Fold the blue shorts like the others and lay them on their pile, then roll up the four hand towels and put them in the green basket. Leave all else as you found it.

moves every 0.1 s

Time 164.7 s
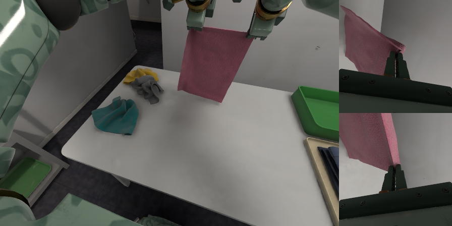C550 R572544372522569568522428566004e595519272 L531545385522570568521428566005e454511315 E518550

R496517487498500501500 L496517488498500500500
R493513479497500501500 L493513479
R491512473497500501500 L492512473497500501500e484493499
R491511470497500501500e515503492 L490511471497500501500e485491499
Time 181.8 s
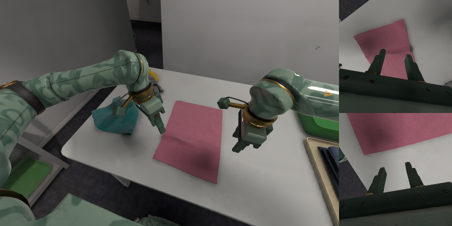C550 R558598297500600500532500595044e617537257 L494598309529594480442534574045e408561308 E518550

R508497497 L492496495495484497500
R507497497 L493497495495484497500
R507497497 L494498496494484497500
R507497497e504502495 L495498496494484497500
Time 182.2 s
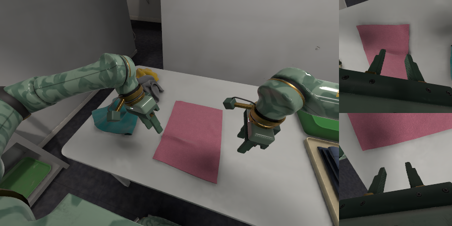C550 R561597296500600500532500595044e620536254 L491597308538590480428542555045e400560303 E518550

R506497497499499500500 L496497496495484497500
R505497497 L496498497495485498500
R504498499 L498499498497491499500
L499499499499497499500
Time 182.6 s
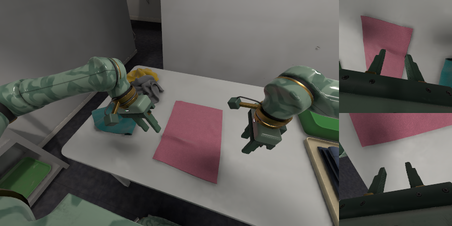C550 R563596295500600500531500595044e621537253 L489596307544588483420547537045e395559300 E518550

hold
L500500499500500500500
R499499499
hold
L500499500500499500500
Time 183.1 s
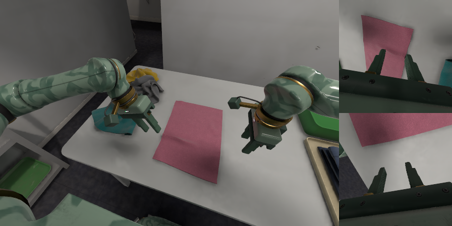C550 R563596295500600500531500595044e621537253 L489596306545588483420548536045e395559299 E518550

R502499499 L499499499497494499500
R504497498 L499499498494488498500
R504497498 L499499497491487498500
R503497498 L499499496488488499500
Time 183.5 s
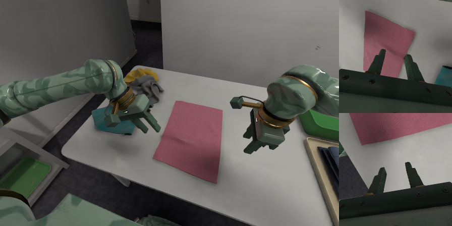C550 R564596295500600500531500595044e622536252 L489596306549586482417551521045e393559298 E518550

R503497498 L499501496487488499500
R504497498 L499501496487488499500
R504497498 L499501496487489499500
R503497499 L499502496487489499500
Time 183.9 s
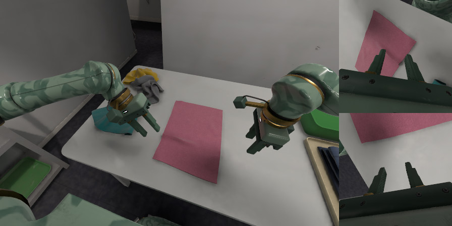C550 R566595294500600500531500595044e623535250 L489596304553581475416554496045e391559296 E518550

R503497499 L499503497487489499500
R503497499 L500503497487488499500
R503497499 L500503497487488499500
R503497499 L500504496487489499500
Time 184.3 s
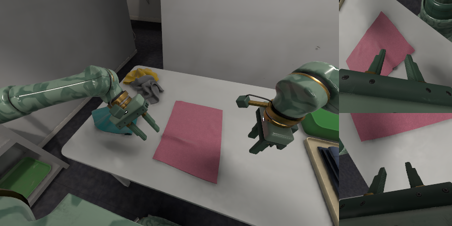C550 R567594294500600500531500595044e623535249 L489598303559575469419551471045e389559293 E518550

R503497498 L500505497487489499500
R503497498 L500505497487489499500
R503497499 L500505497488488499500
R503498499 L500506497488488499500
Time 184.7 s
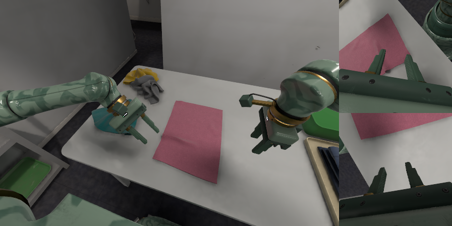C550 R569592294500600500531500595044e624534248 L489600302565568466427544448045e387560291 E518550

R502498499 L500507498487489499500
R502498499 L501507498487489499500
R502498499 L501507498487488499500
R502498498 L501508498487488499500
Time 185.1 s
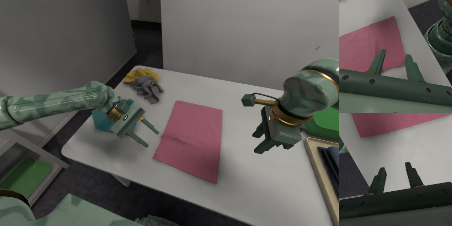C550 R569592293500600500531500595044e625534247 L489603301572560465438533429045e385561288 E518550

R502498498 L501508498487489499500
R502498499 L501508498488489499500
R502498499 L501510498488488499500
L501510498487488499500
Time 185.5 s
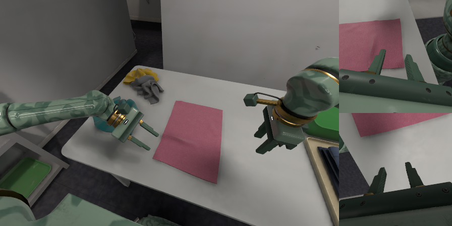C550 R570591293500600500531500595044e625533246 L490607301579553468452519414045e384562286 E518550

R501499499 L502510499487489499500
L502510499488489499500
R501499499 L502508499490491499500
R501499499 L501506499493494500500
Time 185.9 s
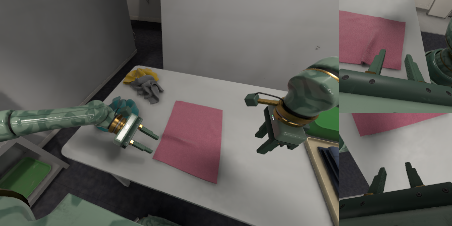C550 R571591293500600500531500595044e626533246 L491611301584546471466503406045e383564284 E518550

L501503499497497500500
hold
hold
hold
R499500499
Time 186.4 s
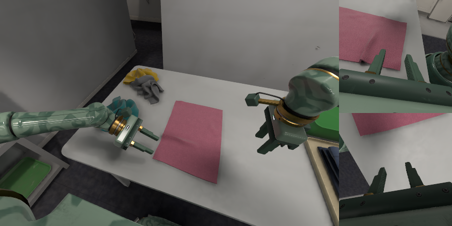C550 R571591293500600500531500595044e626533246 L491612300585545472469500405045e383564283 E518550

R496501498499501502500
R491501496498503505500
R487502494497504507500e501504499
R483502491496505509500e501504499
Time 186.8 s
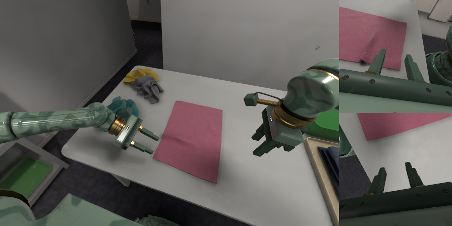C550 R567592291492600496535506594044e626535246 L491612300585545472469500405045e383564283 E518550

R478501489495507512500e501507498
R474500488493509515500e502510497
R470498486492511517500e502511496
R466495485490513519500e503513495
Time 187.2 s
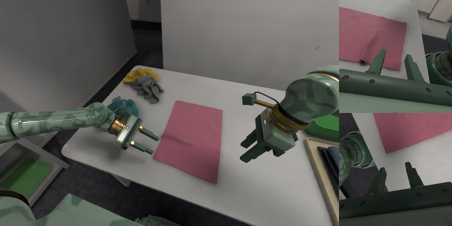C550 R555592286469595489544525586044e626538245 L491612300585545472469500405045e383564283 E518550

R463491485487515521500e503514495
R461486485484517523500e503515494
R461480487481519524500e503516493
R461473489479521525500e503516492
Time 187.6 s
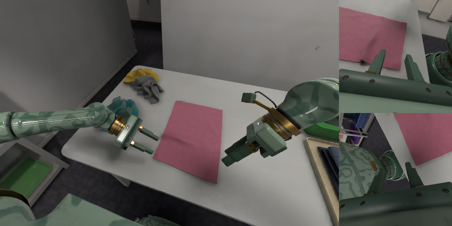C550 R539585280437575480550559563044e627544243 L491612300585545472469500405045e383564283 E518550

R463467493475523526500e503518491
R467462498471525527500e503520489
R473458504467526528500e503520487
R480455511463526528500e503519487
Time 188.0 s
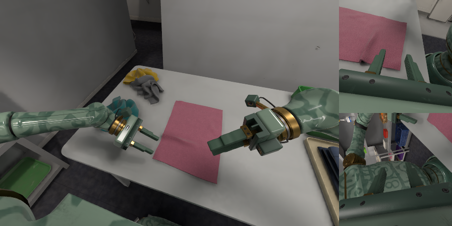C550 R526568280408535484533594512044e628551239 L491612300585545472469500405045e383564283 E518550

R488454519460526528500e502519486
R496456526456525528500e501520485
R505461532453524529500e501520484
R515469538450523529500
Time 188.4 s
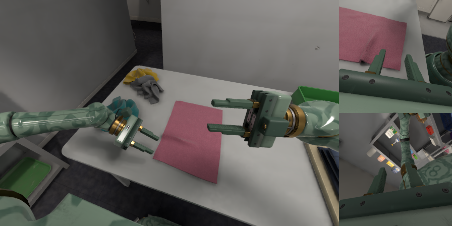C550 R525551292401492511487583446044e629559234 L491612300585545472469500405045e383564284 E518550

R523478542448521530500
R529489544446519531500
R533502542445517531500
R536514539444515531500
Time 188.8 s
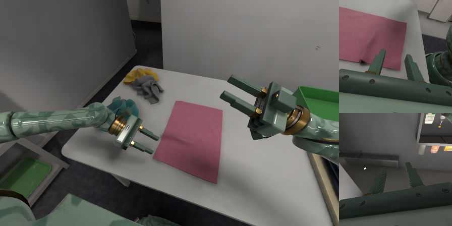C550 R538548310417475550447507416044e629566227 L491612300585545472469500405045e383564283 E518550

R536525533444514531500
R534535526445513531500
R531543517446511531500
R526549508447510531500
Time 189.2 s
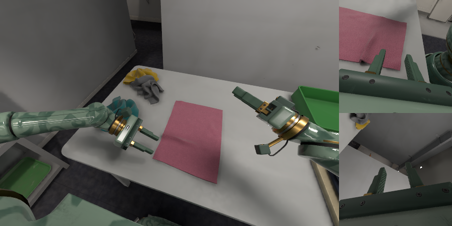C550 R552564319436494576452425454044e629570219 L491612300585545472469500405045e383564283 E518550

R520551498449509530500e497512482
R514550489451508529500e497511482
R508548482453506527500e498508483
R503544476455505526500e498506485
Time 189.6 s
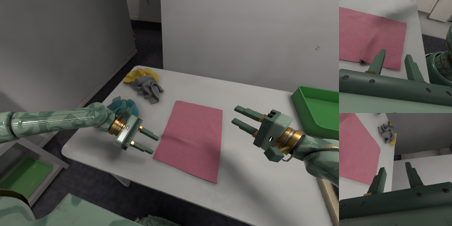C550 R557585314439525576490403524044e628574212 L491612301585545472469500405045e383564283 E518550

R499538471457505524500e499505486
R496532468459504522500e499504487
R493526466463502520500e499502488
R491519465466501519500e499501489
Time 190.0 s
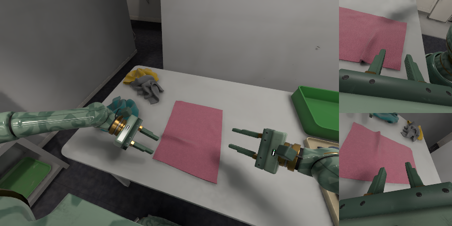C550 R555598300431543558521435573044e628576206 L491612300585545472469500405045e383564283 E518550

R491514466469501517500e499502490
R491510469472500515500e499501491
R491506471475499513500e499501493
R492503474479499511500e499501494
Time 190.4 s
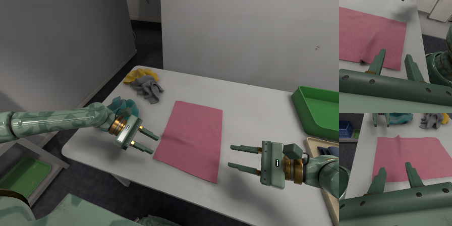C550 R551603287421547540531475592044e627576201 L491612300585545472469500405045e383564283 E518550

R494501478482499509500e499501495
R495499482485499507500e499500496
R496499486489499506500e500500497
R497499490492499504500e500500498
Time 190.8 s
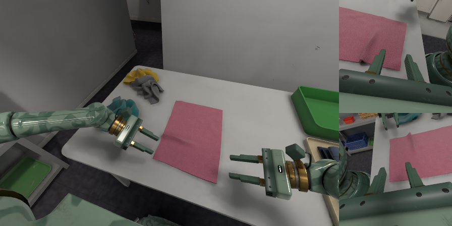C550 R549603280416546529532497595044e627576199 L491612300585545472469500405045e383564283 E518550

R498499494495499502500e500500499
hold
hold
hold
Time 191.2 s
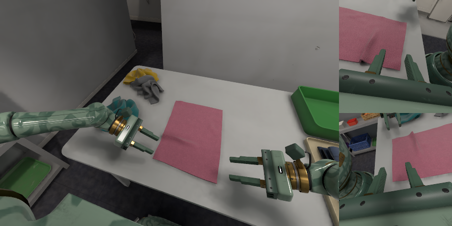C550 R549603279415546527531500595044e627576199 L491612301585545472469500405045e383564283 E518550

R496503501 L501500500
R492506502500501500500 L503500499500501500500
R487511503500502500500 L505502498
R485515503501502500500 L507503498500502500500
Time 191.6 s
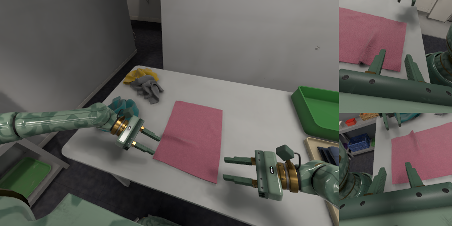C550 R545606280416546529532500595044e625579200 L492613300584545471468500405045e384565284 E518550

R485516503501502500500 L507505498500502500500
R487517503500502500500 L506508498500502500500
R489518503500502500500 L506509498500502500500
R490519502500502500500 L505510498
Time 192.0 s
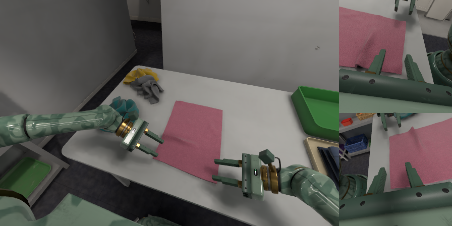C550 R539614282416545531535500594044e621586201 L495616299583545468465500406045e387569286 E518550

R492520502 L505513498500501500500
R494519502500501500500 L504515497
R496516501 L503514498
R498511500 L502511499
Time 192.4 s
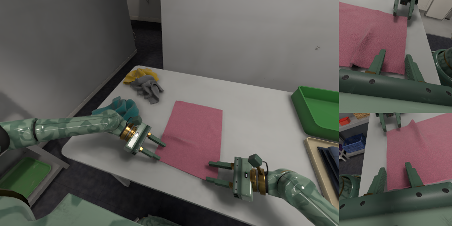C550 R537622283417545532536500593044e617590201 L497622299583545468464500407045e389573286 E518550

R500506500 L501506499
L500502499
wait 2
L500500500
R500500499 L500501500
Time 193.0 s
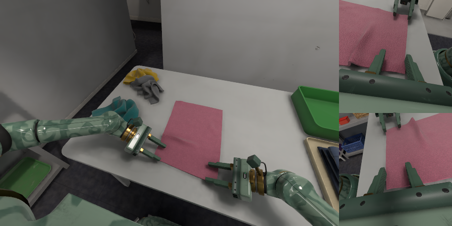C550 R537623283417545532536500593044e617591201 L497624299583545468464500407045e390574286 E518550

R500501499
R500502500 L500501500
R500502500 L500502500
R499502500 L500502499
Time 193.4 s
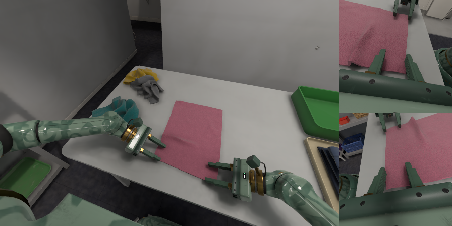C550 R537623283417545532536500593044e616591201 L497624299583545468464500407045e390574286 E518550

R499502499 L500501499
R500502499 L499501500
R500502500500500500493 L499502500500500500493
R500502500
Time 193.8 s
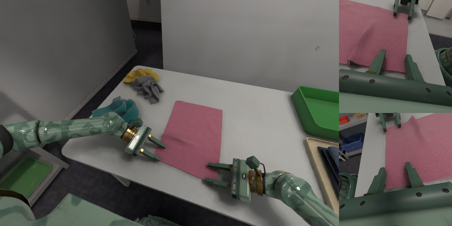C550 R537624283417545532536500593037e616592201 L497625299583545468464500407037e390575286 E518550

hold
L500501500
R500502499500500500494 L500502500500500501494
hold
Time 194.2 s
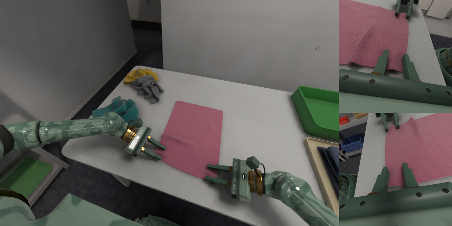C550 R537624283416544533536500593031e616592201 L497625299583545468464500407032e391575286 E518550

hold
hold
R500502500499500499494 L500501500500500500494
hold
L500502500
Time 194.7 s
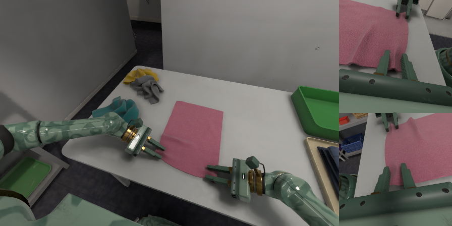C550 R537624283417545533536500593025e616592201 L497625299583545468464500407026e391575286 E518550

hold
R500502499500500499494 L500501499500500500493
hold
L500502500
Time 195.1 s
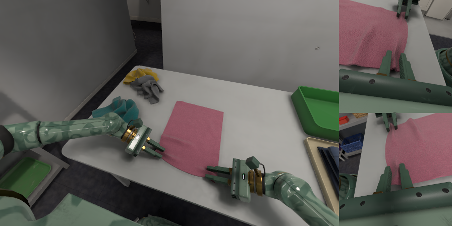C550 R537624283417545533536499593019e616592201 L497625299584544468464500407019e391575285 E518550

L500502500501501501500
R500502500499500500493 L500501500501501501494
L500502500500500501500
hold
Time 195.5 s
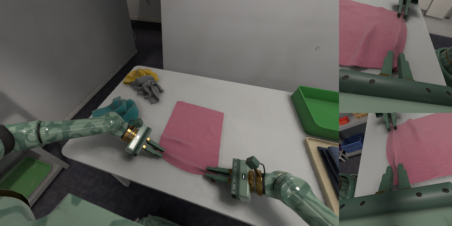C550 R537624283417544533536500593013e616592201 L497625299583545467464500407013e391575286 E518550

R500502500500500499500 L500501499
R500502500500500499494 L500501499500500500493
R500502499500500499494 L500502500500500500493
hold
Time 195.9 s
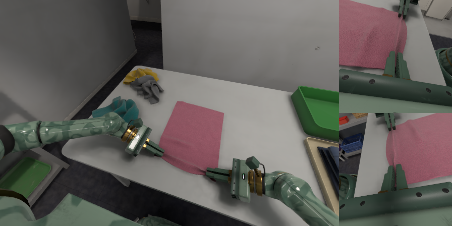C550 R537624283417545533537499593006e616592201 L497625299583544467464500407005e391575286 E518550

hold
hold
R500502500499500500490
L500501500
hold
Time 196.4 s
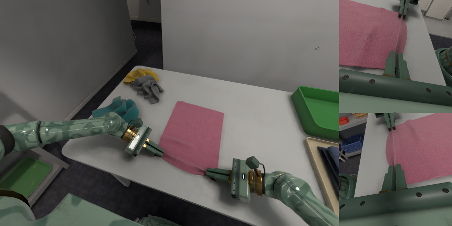C550 R537624283417544533537500593004e616592201 L497625299583545467464500407005e391575286 E518550

L500502500
hold
hold
hold
hold
L500501500
hold
L500502500
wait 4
R500503499
L500501500
R500502499
L500502500
hold
hold
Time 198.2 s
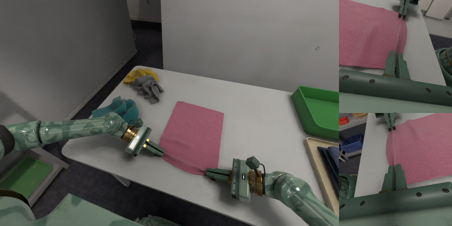C550 R537624283417544533537500593004e616592201 L497625299583545467464500407005e391575286 E518550

hold
L500501500
hold
L500502500
hold
hold
hold
L500501500
hold
L500502500
hold
hold
hold
hold
L500501500
hold
L500502500
hold
hold
hold
hold
L500501500
hold
L500502500
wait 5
L500501500
hold
hold
R500497499 L500496499501500501500
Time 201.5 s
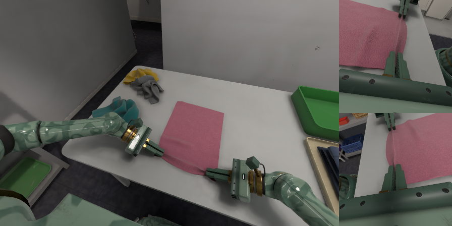C550 R537624283417544533537500593004e616592201 L497625299583545467464500407005e391575286 E518550

R501490499499499498500 L500489499
R501481499500499500500 L500481499
R501475499501499502500 L501475499500500498500
R502471499501499503500 L501472498499499496500
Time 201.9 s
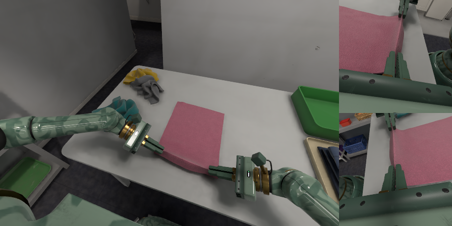C550 R537616282416544532536500593004e619589201 L497617298584544468464500407005e389571286 E518550

R503471499501499504500 L502471497498499496500
R504471499502499504500 L503471496499499496500
R505471498502499504500 L504471496499499496500
R505471497504498504500 L504471496501500495500
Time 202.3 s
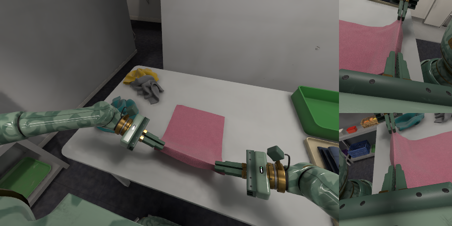C550 R539604282413539532534499594004e623584201 L498604297587539469466501406005e386567286 E518550

R504471497507498503500 L504470495503500493500
R504468496510498502500 L504468493506500492500
R505466494512498502500e505491490 L504465492509500492500
R505466493513498501500 L504465491510500491500
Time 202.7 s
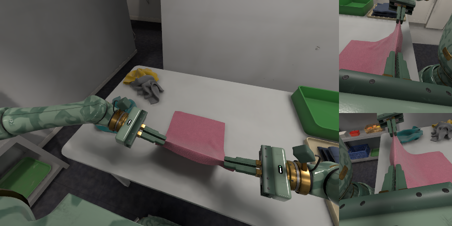C550 R541590279412531534532486594004e626579198 L500590294591532472467514407005e383563284 E518550

R505467494513498501500 L504467490510500491500
R504472495514498501500 L503473492510500491500
R502479496514498501500 L503479494510500491500
R501487498515498500500 L502487496512500492500
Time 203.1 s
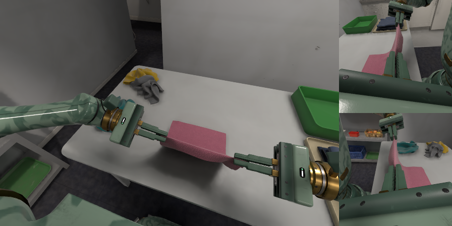C550 R543579277410524537529468590004e627575194 L501580291594524477470532410005e381560282 E518550

R500494499515499498500 L501494498514500493500
R500498499515499496500 L500498499515500493500
R500498500516499495500 L500498499515500494500
R500499500517500495500e491512492 L500498500515501495500
